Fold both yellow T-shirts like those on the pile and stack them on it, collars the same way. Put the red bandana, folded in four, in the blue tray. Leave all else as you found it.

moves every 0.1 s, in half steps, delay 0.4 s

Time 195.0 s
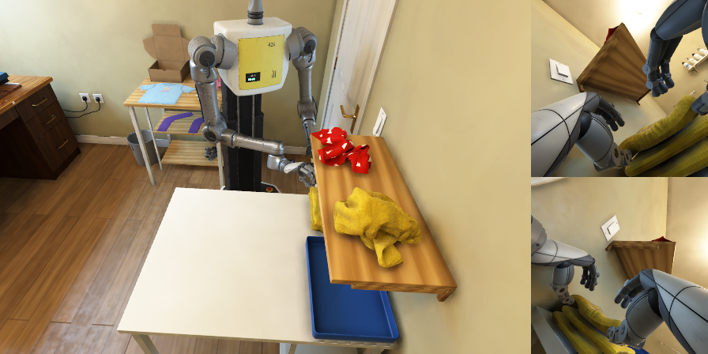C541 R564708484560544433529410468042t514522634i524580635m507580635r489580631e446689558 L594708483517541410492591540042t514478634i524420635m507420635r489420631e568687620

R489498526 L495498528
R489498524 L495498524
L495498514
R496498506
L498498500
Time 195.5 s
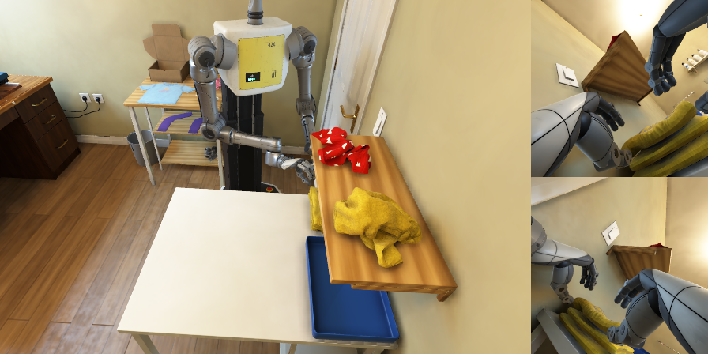C541 R562708491560544433529410468042t514522634i524580635m507580635r489580631e443689562 L593708489518541410492591540042t514478634i524420635m507420635r489420631e567685626

hold
hold
hold
R498492500e498494494 L498492502e504494500
R498482500e498482494 L498480502e504482500
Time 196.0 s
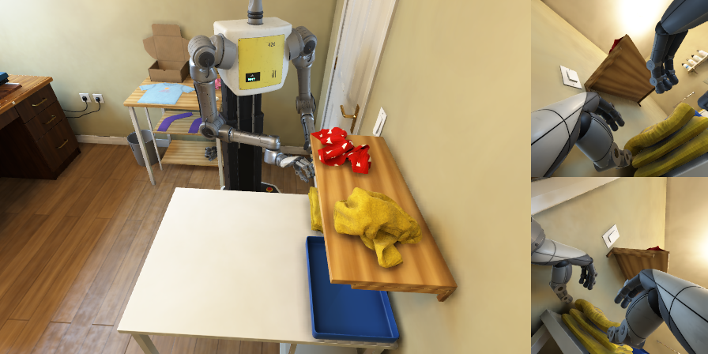C541 R561708494560544433529410468042t514522634i524580635m507580635r489580631e441689565 L593708492518541410492591540042t514478634i524420635m507420635r489420631e567685629

R498466500e500468498 L498466500e504466500
R498452502e500458504 L496454500e500458500
R498442502e502454510 L496442502e496456502
R498448500e502456506 L498446502e496456502
R498452500e500456502 L498452502e498458500
R498456502e500458498 L498458500e500458498
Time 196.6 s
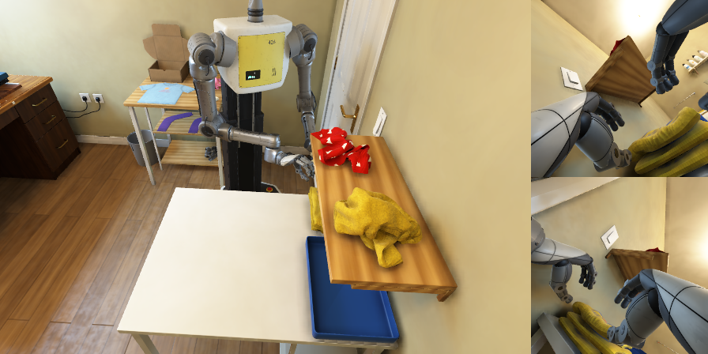C541 R561704494560544433529410468042t514522634i524580635m507580635r489580631e441685564 L593704492517541410492591540042t514478634i524420635m507420635r489420631e567681629

R498456502e500458500 L498456500e500458500
R498458502e500458500 L498456500e502458500
R498458500e500458498 L498458502e502458500
R498460500e498458496 L498460502e502458498
R498466502e498458492 L498466502e504458498
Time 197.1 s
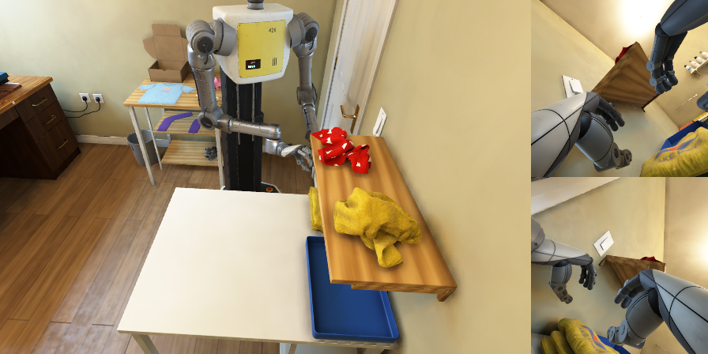C541 R561691494560544433529410468042t514522634i524580635m507580635r489580631e441674565 L593691492517541410492591540042t514478634i524420635m507420635r489420631e567670629

R496480502e498470490 L498480500e504468496
Re498486494 L498492500
hold
hold
hold
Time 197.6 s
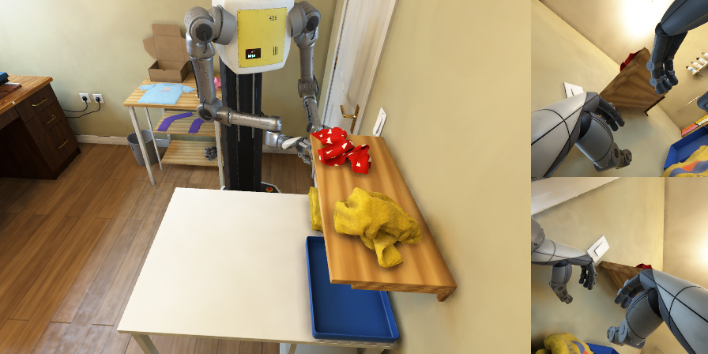C541 R561681494560544433529410468042t514522634i524580635m507580635r489580631e441663565 L593681493517541410492591540042t514478634i524420635m507420635r489420631e567659629

hold
B498497498
B492488493
B484475487
B476464481
B470456476
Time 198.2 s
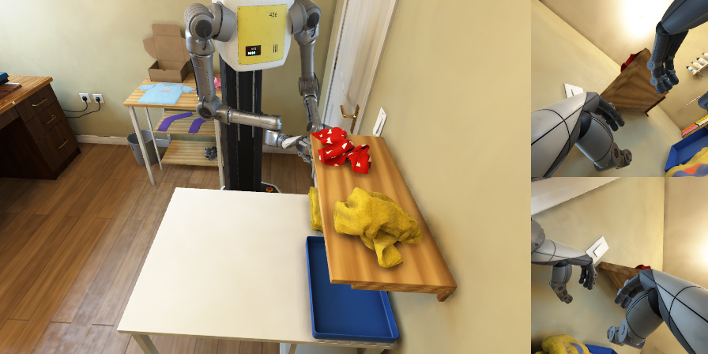C541 R561680494560544433529410468042t514522634i524580635m507580635r489580631e441661564 L593680492518541410492591540042t514478634i524420635m507420635r489420631e567657629

B466450472
B464448472
B466450473
B470456475
B475464479
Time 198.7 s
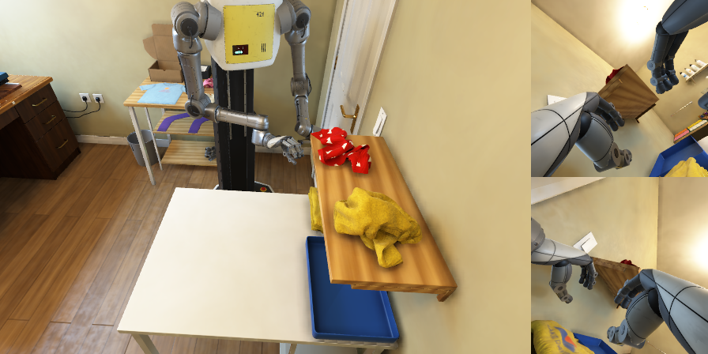C541 R539680492556544430528410466042t514522634i524580635m507580635r489580631e422661569 L571680489513541410494591540042t514478634i524420635m507420635r489420631e552657627

B482474485
B491486492
B496493500
B497490508
B494480516
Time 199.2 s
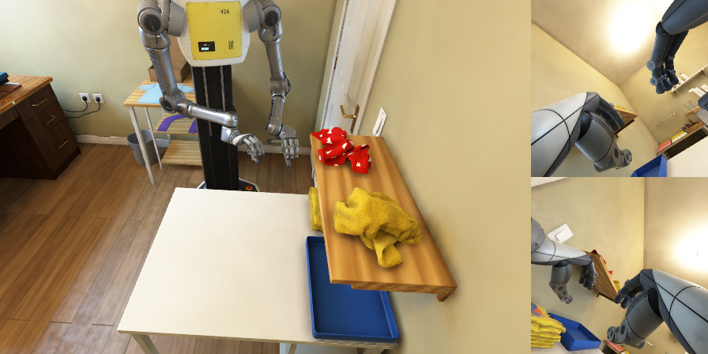C541 R500680493550544425524410464042t514522634i524580635m507580635r489580631e392661580 L531680487504541409498591541042t514478634i524420635m507420635r489420631e527657626

B491469523
L482492503 B488459530
B486450535
B484443541
B483438545
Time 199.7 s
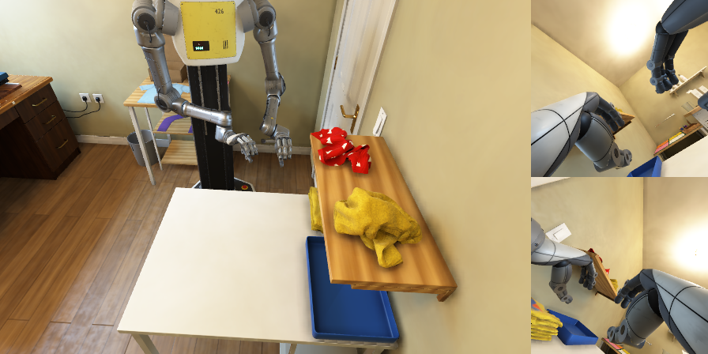C541 R495680494550544425525410464042t514522634i524580635m507580635r489580631e384661580 L527681488504541409497591541042t514478634i524420635m507420635r489420631e518657627

B483435547
R500498500 B482433548
B482433549
B482435548
B483438545
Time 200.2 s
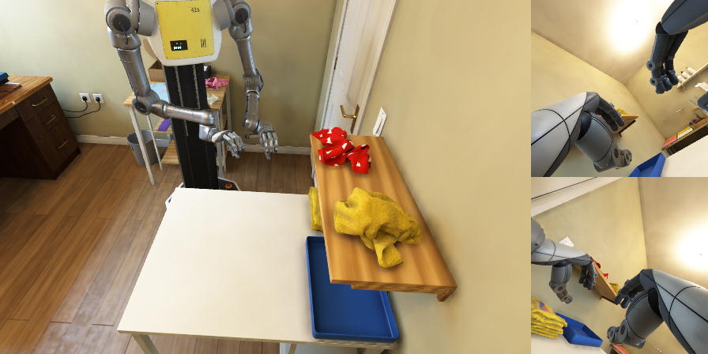C541 R479680501560544433529410467042t514522634i524580635m507580635r489580631e360661572 L511680500517541410492591540042t514478634i524420635m507420635r489420631e487657636

B484443541
B486450537
B488458531
B491467524
B494478516
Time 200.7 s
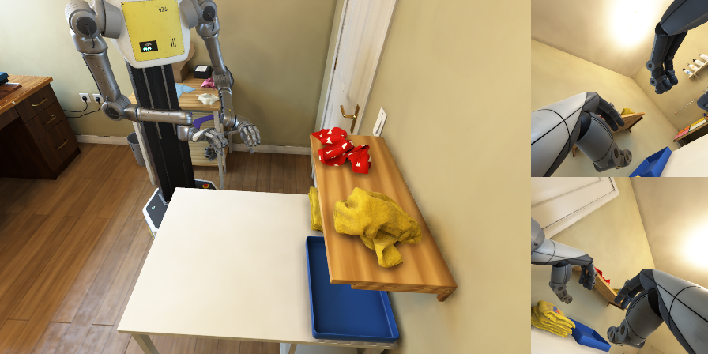C541 R461680507571544444534410473042t514522634i524580635m507580635r489580631e331661556 L492680511532541414486591538042t514478634i524420635m507420635r489420631e445657641

B497489509
B499494505
B500490507
B501480514
B502469523
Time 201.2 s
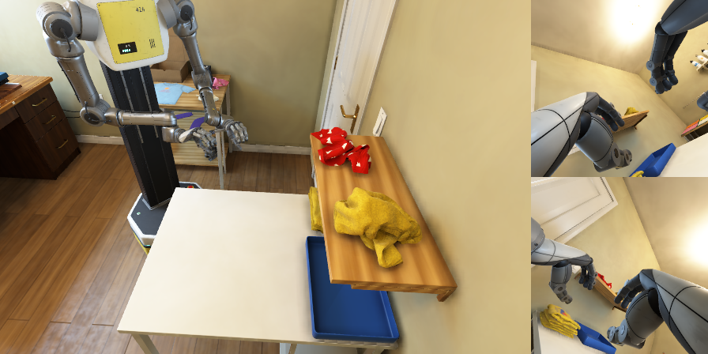C541 R449680508576543452537410476042t514522634i524580635m507580635r489580631e315661544 L480680515541541418482591536042t514478634i524420635m507420635r489420631e420657640

B503459531
B503451537
B504444542
B505438547
B505433551
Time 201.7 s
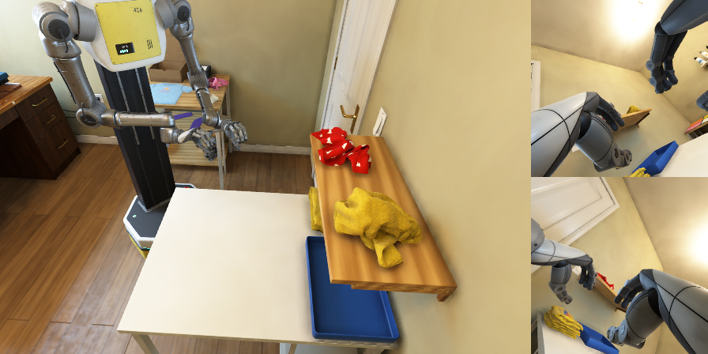C541 R448680507578544455538410479042t514522634i524580635m507580635r489580631e311661536 L478680516544541420480591535042t514478634i524420635m507420635r489420631e411657637

B506430553
B506430553
B506429553
B506431552
B506435550
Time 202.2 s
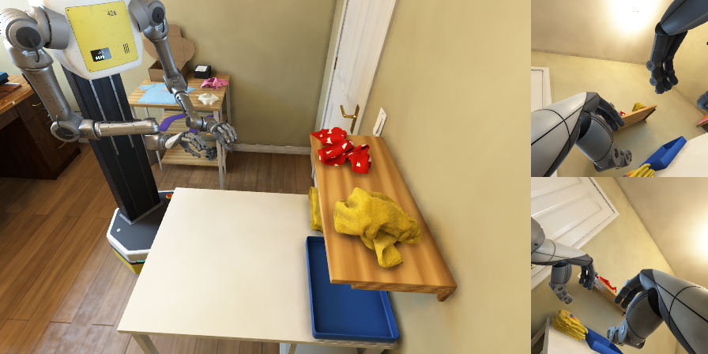C541 R438680500584544468541410485042t514522634i524580635m507580635r489580631e299661508 L467680513556541428475591532042t514478634i524420635m507420635r489420631e382657623

B505440546
B503446541
B503454535
B502463528
B502472521
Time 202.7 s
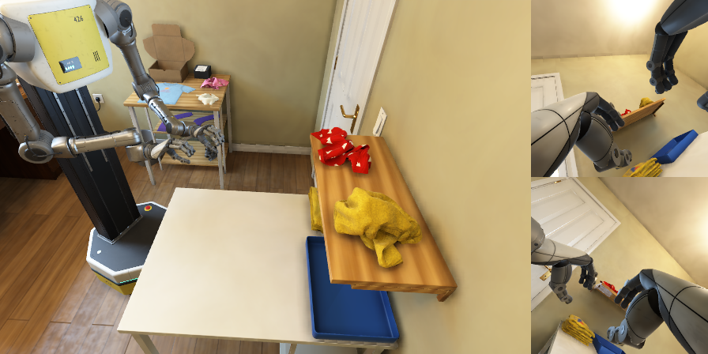C541 R428680489589544484543410492042t514522634i524580635m507580635r489580631e291661471 L454680508569541440469591527042t514478634i524420635m507420635r489420631e351657600

B501482513
B501492506
B502493504
B506486507
B510475512
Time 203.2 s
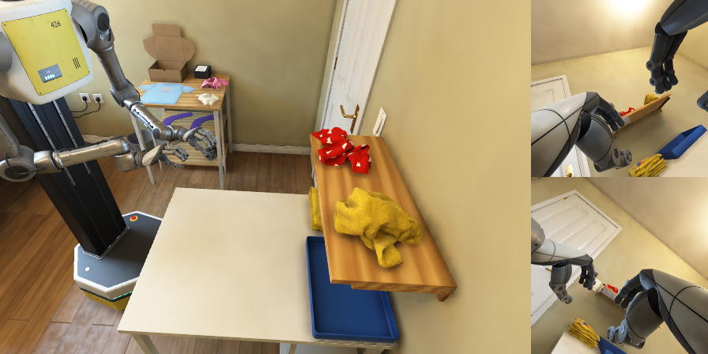C541 R424680482590544495544410497042t514522634i524580635m507580635r489580631e289661448 L447680503575541448466591523042t514478634i524420635m507420635r489420631e333657583

B514465517
B518455522
B522447525
B525442528
B526439530
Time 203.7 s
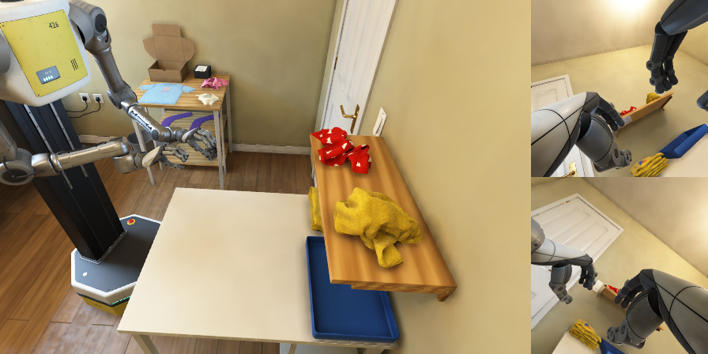C541 R424680480590544497544410499042t514522634i524580635m507580635r489580631e291661440 L447680502577540451466591521042t514478634i524420635m507420635r489420631e331657576

B527437532
B527437532
B527439530
B525442528
B522447526
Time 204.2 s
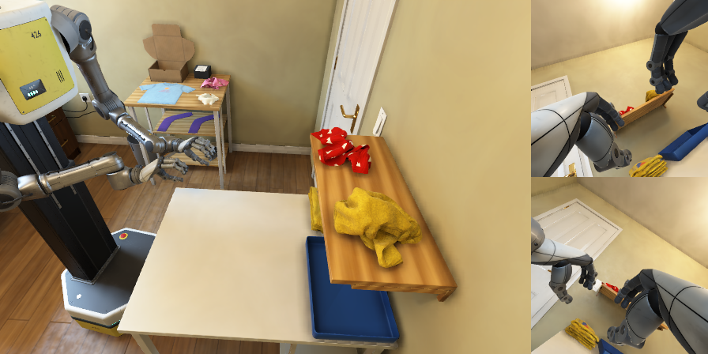C541 R429680460590544506544410503042t514522634i524580635m507580635r489580631e300661409 L449680484581541458464591518042t514478634i524420635m507420635r489420631e326657548

B518455522
B515464518
B511473513
B507483508
hold
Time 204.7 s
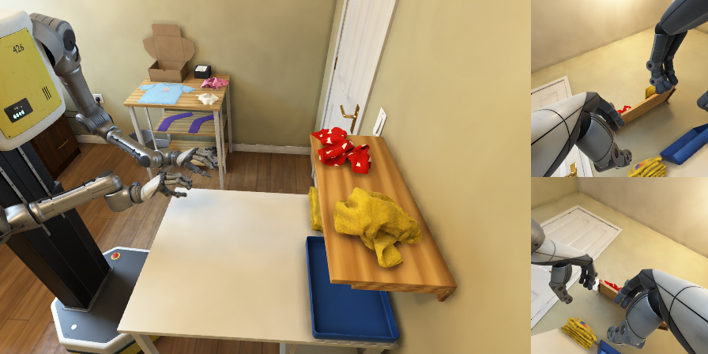C541 R436680441589544515543410507042t514522634i524580635m507580635r489580631e313661376 L454680467585541467462591515042t514478634i524420635m507420635r489420631e325657517

hold
hold
hold
hold
hold
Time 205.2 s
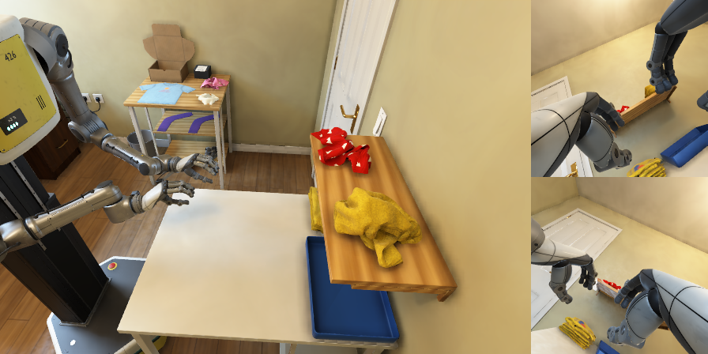C541 R440680431588544520543410509042t514522634i524580635m507580635r489580631e319661363 L457680458587541471461591513042t514478634i524420635m507420635r489420631e325657504

hold
hold
hold
R504492494500496500500r500499500 L504490498r500501500
R511488488500492498500t500505499i500497500m500499500 L514480497502502502500t500495500i500503500m500501500
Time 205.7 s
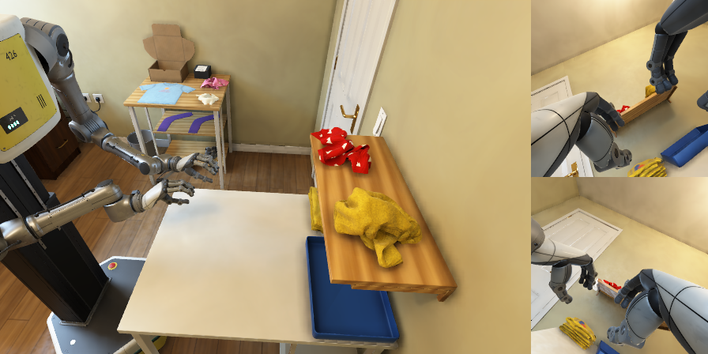C541 R440680432588544519543410509042t514522634i524580635m507580635r489580631e319661363 L456680459587541471461591513042t514478634i524420635m507420635r489420631e325657505

R515484483502488498500t500501500i500499500 L522472495502504504500t500499500i500501500
R519480479502486498500t500504500i500498500 L526468495502506506500t500496500i500503500m500501500
R521476477502484496500t500499500i500501500 L528462495502506506500t500502500i501500500
R523472477502482496500t500499500 L530456497504506506500
R525472473502480496500 L532450495504506506500i500499500
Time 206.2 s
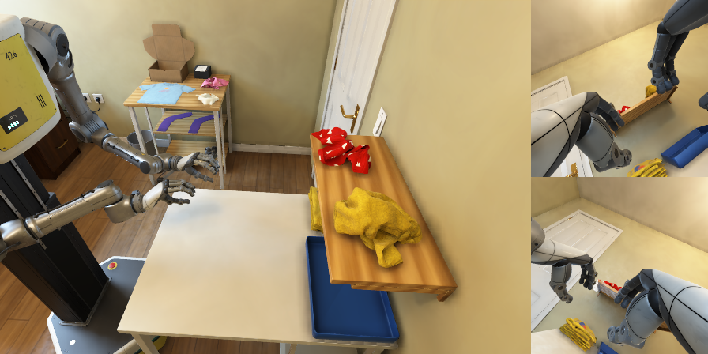C541 R440679432588544521543410510042t514522634i524580635m507580635r489580631e320661361 L457679459586541471461591513042t514478634i524420635m507420635r489420631e326657504

R529470469502478496500 L532448495504506508500
R532466467502476496500 L530446495505504514500
R534464467502476496500 L526442495507502520500
R534462467504474494500 L522438495511498527500
R534460465504472494500 L522438495513496531500
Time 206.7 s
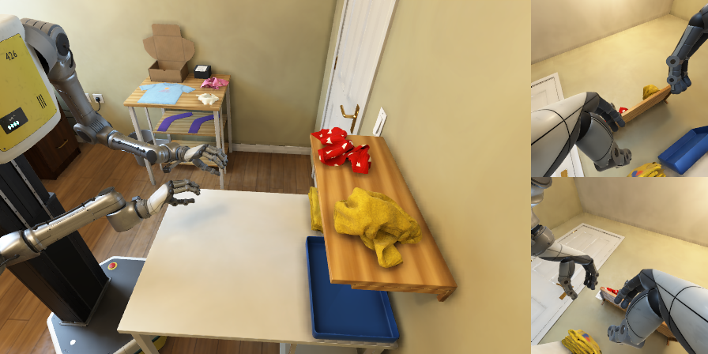C541 R447673427584541535538409515039t514524634i525579635m507579635r489579631e327662350 L466669458582547467457588518040t514477634i525422635m507421635r489421631e331658503

R536460464502472494500 L522438495513496533500e567506445
R536460466502474496500 L522442497513496533500e577498483
R529464475500486502500 L516452501511494527500e572494503
R523468483496500510500e484508507 L510462500507496520500e562492511
R510462496496504510500e426554579 L506466500505498518500e557492517
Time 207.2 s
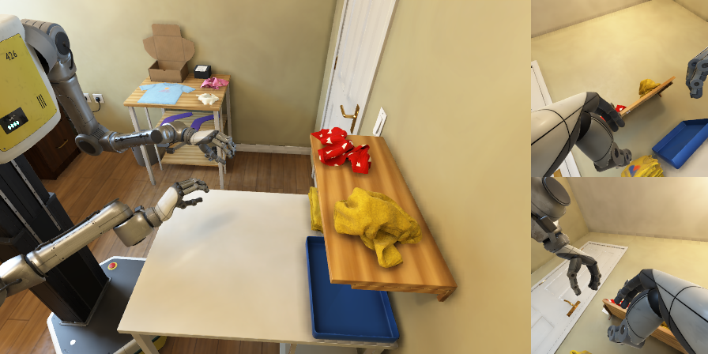C541 R455664419576536554530407521039t514523634i525579635m507579635r489579631e347656326 L473655457571564470441577524040t514477634i525422635m507421635r489421631e339662487

R510456492493508512500e395574655 L506462500507498518500e565486525
R523458479491516520500e405566708 L510458500509496522500e582478538
R532458467489522528500e449536704 L514454501511496527500e596468548
R536456468487522529500e495510660 L514454499511496527500e598462546
R535452470487522529500e527496609 L510456498509498524500
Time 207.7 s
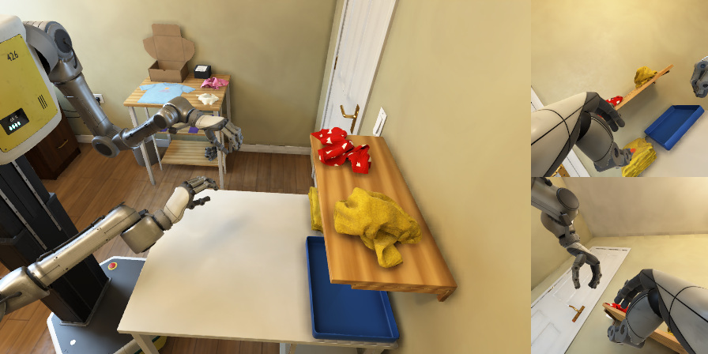C541 R463655414568539562531408525039t514523634i524579635m507579635r489579631e353653321 L477644457554581478424559528040t514477634i525421635m507421635r489421631e356660487

R533448469487522527500e549490570 L504460496507498522500
R529444469489520526500e562488543 L500464496507498518500
R527444473489520526500e573486517 L500470496507498514500
R527444475487520525500e584484498 L500480498506498510500
R529446477487518525500e591478486 L500490498502500506500
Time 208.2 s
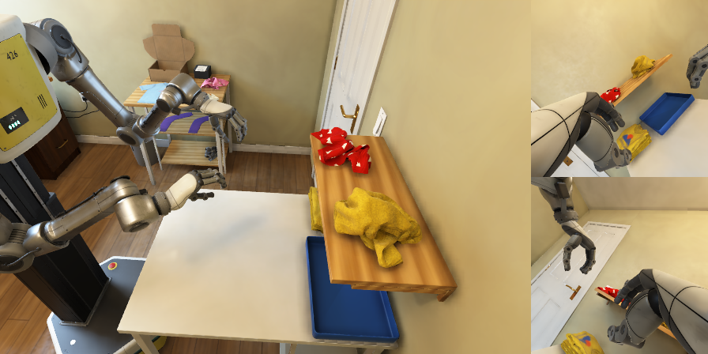C541 R470645406565560546555421527040t514523634i524579635m507579635r489579631e343661363 L480634458536592487412538529040t514477634i525421635m507421635r489421631e378653496

R529450477489518524500e595474480 L498496498
R527450477489518524500e595468474
R523452477489516524500e595462470
R521454477489516522500e592456466
R519458479489514520500e588454462
